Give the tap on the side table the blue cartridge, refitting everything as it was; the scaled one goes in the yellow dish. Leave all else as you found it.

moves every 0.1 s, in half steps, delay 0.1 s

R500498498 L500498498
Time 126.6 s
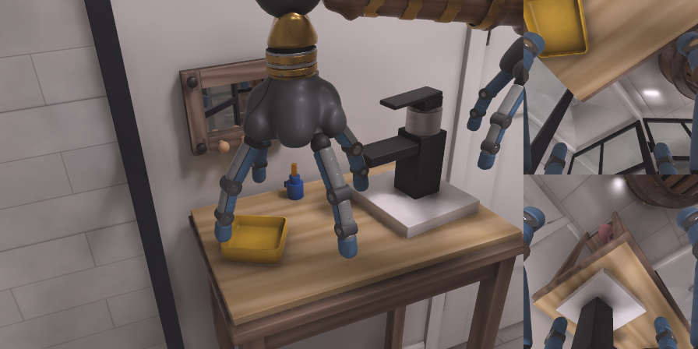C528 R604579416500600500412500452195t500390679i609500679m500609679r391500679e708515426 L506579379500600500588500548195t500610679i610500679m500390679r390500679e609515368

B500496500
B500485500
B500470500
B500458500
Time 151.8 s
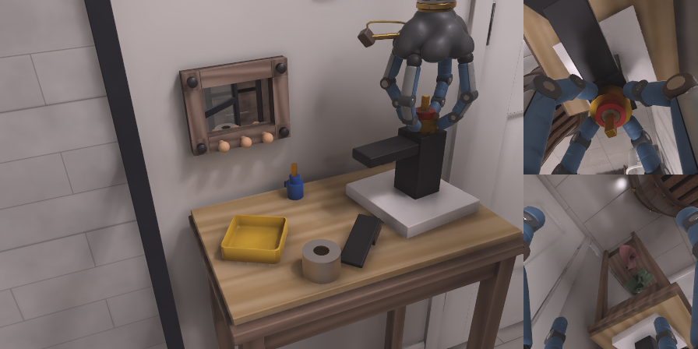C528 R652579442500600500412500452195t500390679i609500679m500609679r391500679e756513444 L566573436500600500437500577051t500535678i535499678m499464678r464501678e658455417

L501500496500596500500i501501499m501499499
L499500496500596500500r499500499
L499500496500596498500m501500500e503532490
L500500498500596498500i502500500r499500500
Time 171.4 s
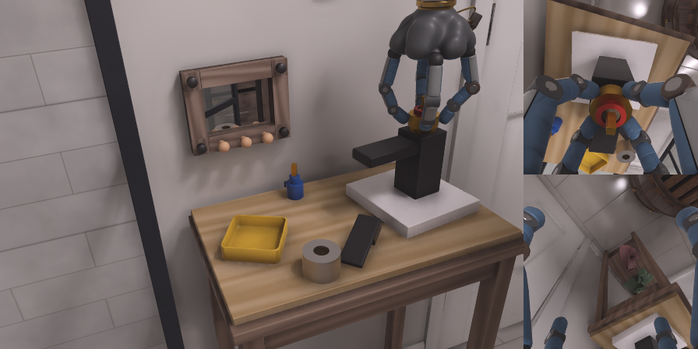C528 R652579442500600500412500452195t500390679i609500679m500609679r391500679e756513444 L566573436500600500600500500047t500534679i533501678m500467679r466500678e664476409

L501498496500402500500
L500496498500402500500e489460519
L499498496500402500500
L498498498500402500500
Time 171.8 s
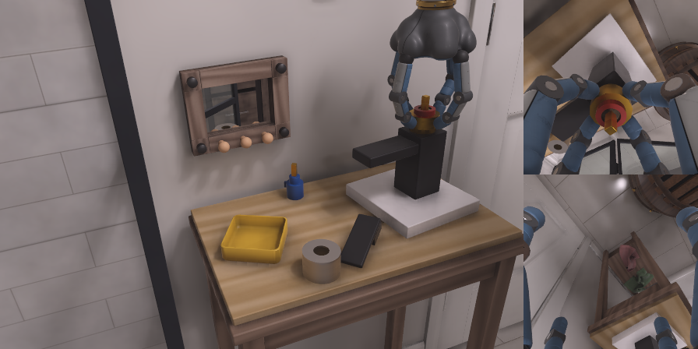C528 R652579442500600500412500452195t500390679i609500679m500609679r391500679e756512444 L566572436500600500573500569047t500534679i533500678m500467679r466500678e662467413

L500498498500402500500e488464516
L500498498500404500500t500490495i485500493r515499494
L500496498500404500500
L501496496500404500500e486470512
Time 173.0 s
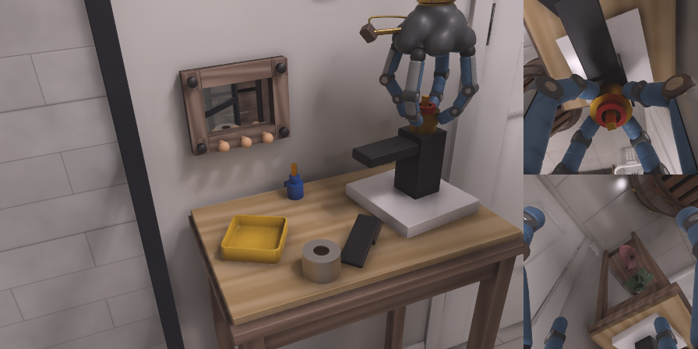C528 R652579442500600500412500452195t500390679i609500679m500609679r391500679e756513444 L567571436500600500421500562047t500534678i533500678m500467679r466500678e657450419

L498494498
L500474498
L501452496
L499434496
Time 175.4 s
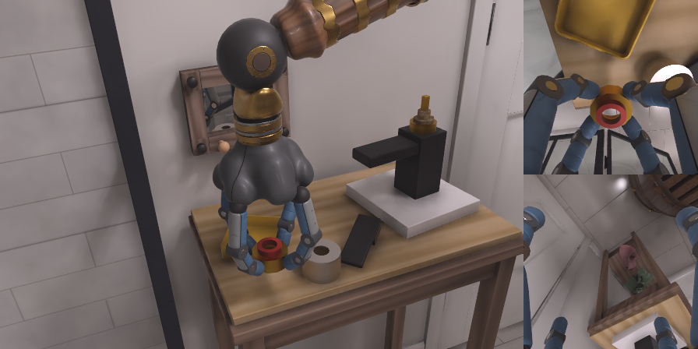C528 R652579442500600500412500452195t500390679i609500679m500609679r391500679e756513444 L492603377502600499562499578047t500534678i533501678m500467679r466500678e586493395

L484550486501518504500
L496534497e488514482
L502518502
L502506502
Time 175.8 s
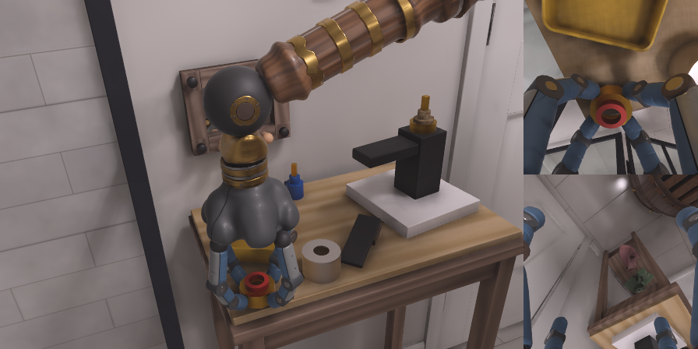C528 R652579442500600500412500452195t500390679i609500679m500609679r391500679e756512444 L490612375500600500569500573047t500534678i533501678m500467679r466500678e583496390

hold
hold
hold
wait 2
L504496503
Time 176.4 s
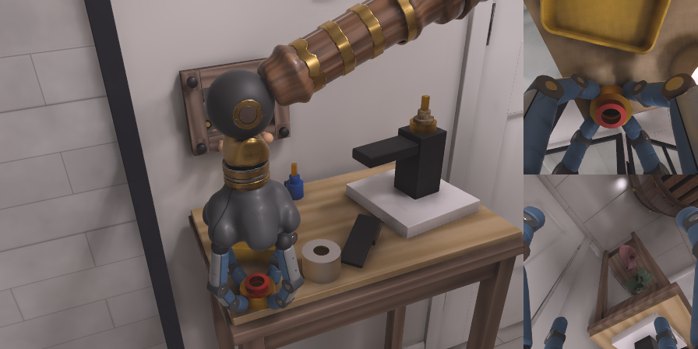C528 R652579442500600500412500452195t500390679i609500679m500609679r391500679e756513444 L490612375500600500568500573047t500534678i533501678m500467679r466500678e583497390

hold
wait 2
Lt500495498i492500497m500508497r507499497
L502498498t500499500i499500500m500501500r501500500
Lt500501500i501500500m500499500r499500500
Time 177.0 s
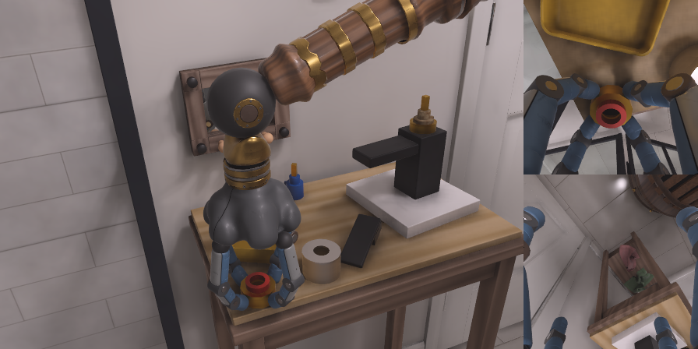C528 R652579442500600500412500452195t500390679i609500679m500609679r391500679e756513444 L490612375500600500568500573049t500535679i534501679m500466679r466500679e584497390

Lt500502500i501500500m500499500r499500500
Lt500502499i502500499m500498499r498500499
Lt500502500i502500500m500498500r497500500
Lt500504500i506500500m500494500r495500500
hold
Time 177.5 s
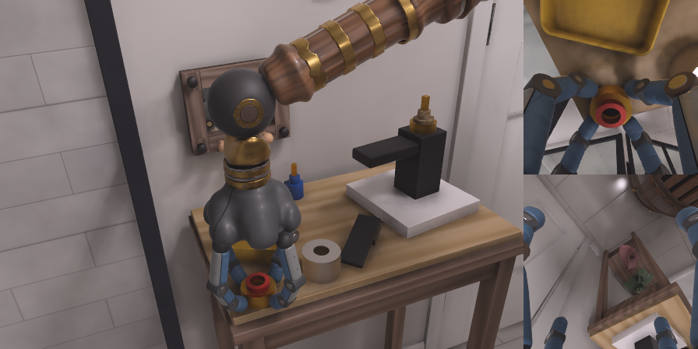C528 R652579442500600500412500452195t500390679i609500679m500609679r391500679e756513444 L490612375500600500568500573056t500538678i538501679m500463679r462500679e584497390

Li504499500
Lt500501500
hold
hold
L502482498
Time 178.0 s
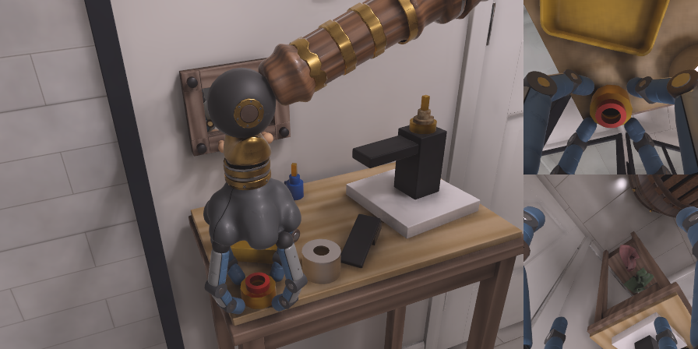C528 R652579442500600500412500452195t500390679i609500679m500609679r391500679e756513444 L490612375500600500568500573062t500541678i541500679m500459679r459500679e584497390

L504458499500502500500
L520430505500504500500
L545408509500506500500e549466552
L566400518500508498500
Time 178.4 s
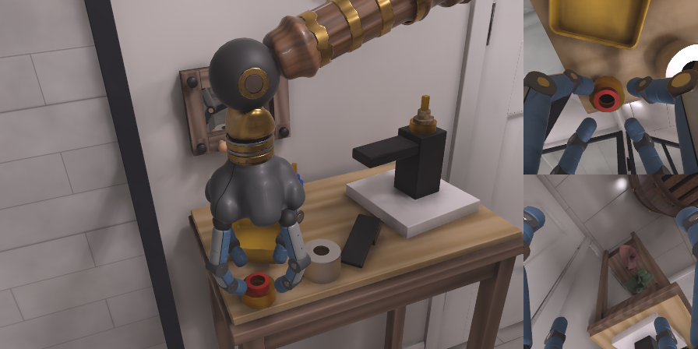C528 R651579442500600500412500452195t500390679i609500679m500609679r391500679e756513444 L495598376499600501571500571062t500541678i541500679m500459679r459500679e591492398

L582406522498508498500
L591416527498508498500
L596422536498508498500e595464544
L597430542498508498500e596460538
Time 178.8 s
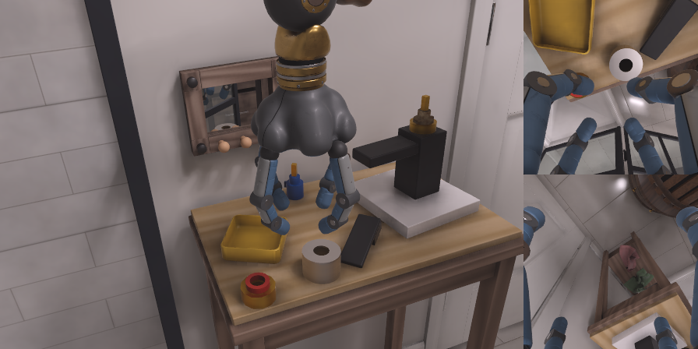C528 R652579442500600500412500452195t500390679i609500679m500609679r391500679e756513444 L514579383499600501575500566062t500541678i541500679m500459679r459500679e612484409

L596436550498508498500e598460532
L595442558498508498500e598462524
L591446568498508498500e596462518
L588450575498510498500e593460511
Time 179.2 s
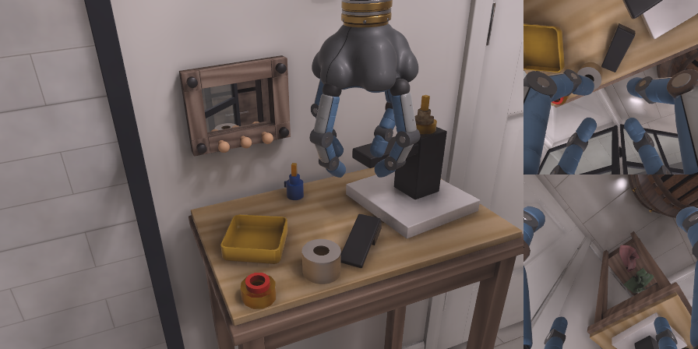C528 R652579442500600500412500452195t500390679i609500679m500609679r391500679e756513444 L534566396499600500579501562062t500541678i541500679m500459679r459500679e635476414

L585456581500508498500e588460507
L582466587500508498500e581462502
L578474592500508498500
L573484597500508498500
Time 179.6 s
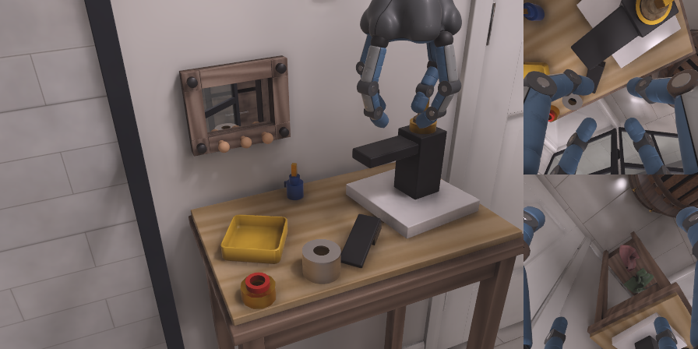C528 R652579442500600500412500452195t500390679i609500679m500609679r391500679e756513444 L552558415499600500583501556062t500541678i541500679m500459679r459500679e655468414

L569498599500508498500
L558518587500508498500
L541542565500508498500e513506494
L523552538
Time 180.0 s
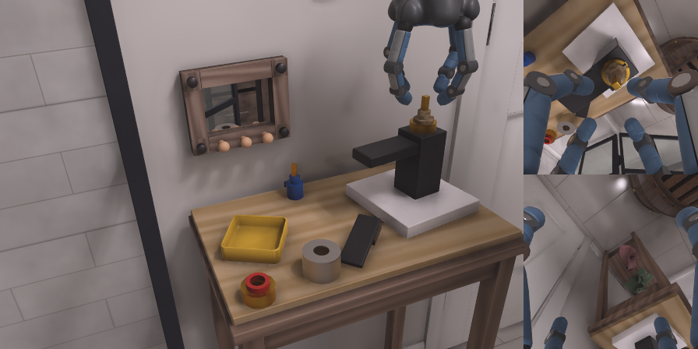C528 R652579442500600500412500452195t500390679i609500679m500609679r391500679e756513444 L565562434500600499586500551062t500541678i541500679m500459679r459500679e664467412

L508546513502502500500
L500532498
L499514496
hold
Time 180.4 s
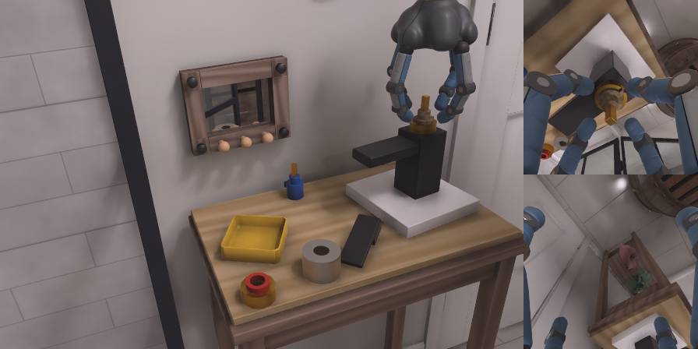C528 R652579442500600500412500452195t500390679i609500679m500609679r391500679e756513444 L566569436500600500586500551062t500541678i541500679m500459679r459500679e664470411

hold
hold
hold
L497500495
hold
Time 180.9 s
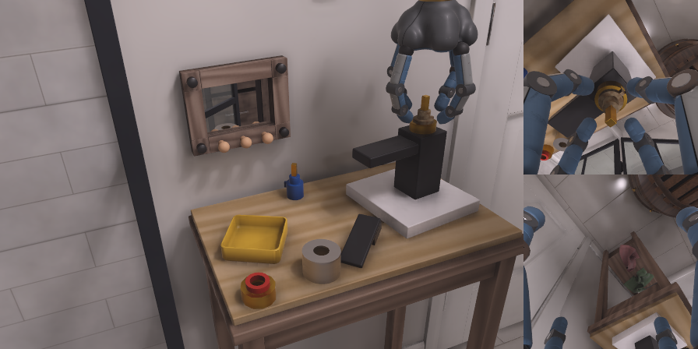C528 R652579442500600500412500452195t500390679i609500679m500609679r391500679e756513444 L566569436500600500586500551062t500541678i541500679m500459679r459500679e664470411

hold
L499498496
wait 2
L502500498
L502500500
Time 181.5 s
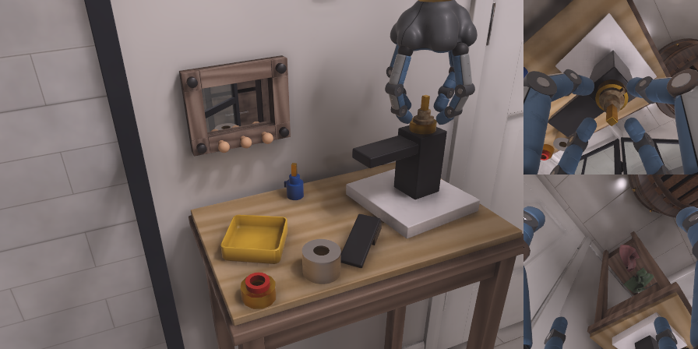C528 R652579442500600500412500452195t500390679i609500679m500609679r391500679e756513444 L566569436500600500586500551062t500541678i541500679m500459679r459500679e664470411

L502498500
L500498498
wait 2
Lt500496500i495500500m500505500r504500500
hold
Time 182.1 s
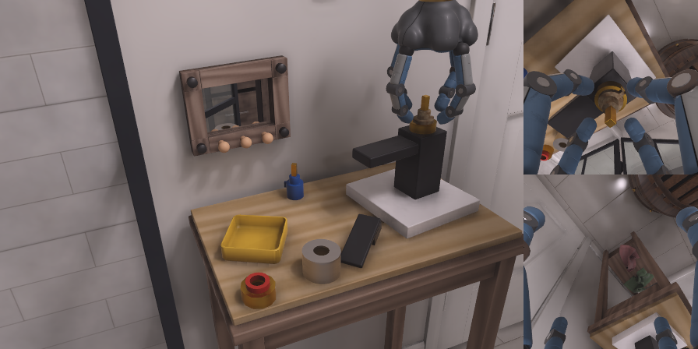C528 R652579442500600500412500452195t500390679i609500679m500609679r391500679e756513444 L567569437500600500586500550062t500541678i541500679m500459679r459500679e664470411

Lt500496500i495500500m500505500r504500500
Lt500496500i495500500m500505500r505500500
Lt500496500i495500500m500505500
Lt500496500i495500500m500506500r505500500
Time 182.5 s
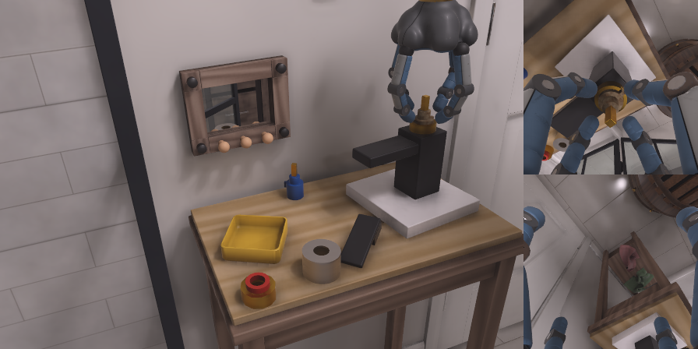C528 R652579442500600500412500452195t500390679i609500679m500609679r391500679e756513444 L567569437500600500586500551050t500535678i535500679m500465679r465500679e664470411

Lt500496500i495500500m500506500r505500500
Lt500496500i495500500m500506500r505500500
Lt500496501i495500500m500506500r505500500
Lt500496501i494500500m500506500r505500500
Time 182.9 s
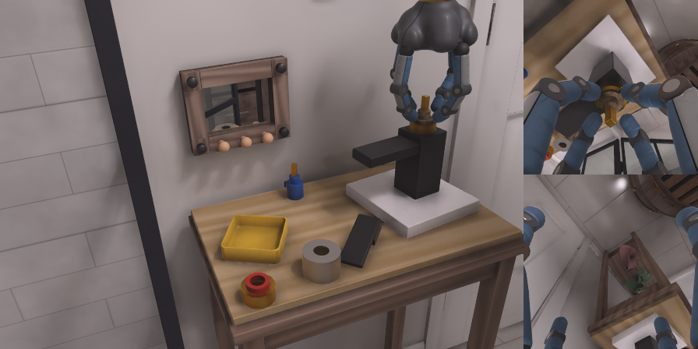C528 R652579442500600500412500452195t500390679i609500679m500609679r391500679e756513444 L567569437500600500586500550038t500530678i529500679m500472679r470500679e664470411

Lt500495500i494500500m500506500r505500500
Lt500494500i494500500m500506500r505500500
Lt500494500i494500500m500506500r505500500
Lt500495500i494500500m500506500r505500500
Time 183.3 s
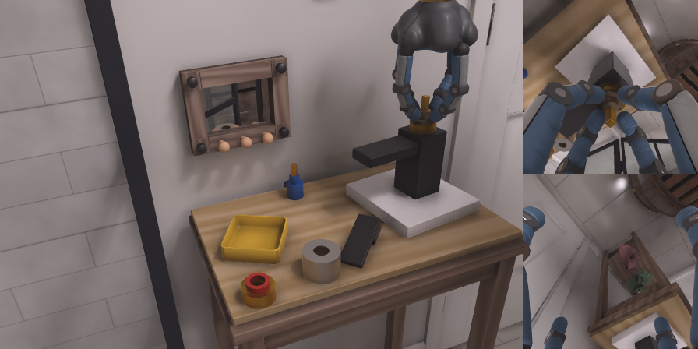C528 R652579442500600500412500452195t500390679i609500679m500609679r391500679e756513444 L567569437500600500586500550025t500523679i522500679m500479680r476500679e664470411

Lt500494500i494500500m500502499r505500500
Lt500494500i494500500r506500500
Lt500499500i499500499r503500500
Lt500493495i488500493m500514493r510501494
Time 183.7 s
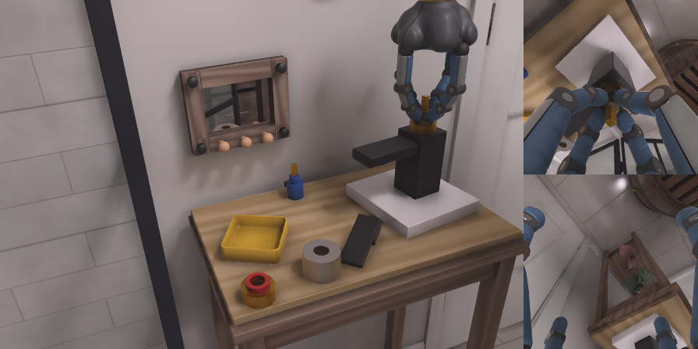C528 R652579442500600500412500452195t500390679i609500679m500609679r391500679e756513444 L567569437500600500586500550019t500518680i518500681m500480680r480499680e664470411

Lt500487491i478501486m500524487r520501487
hold
L501490496i480500488m500521489r518500489
L501476496m500520489
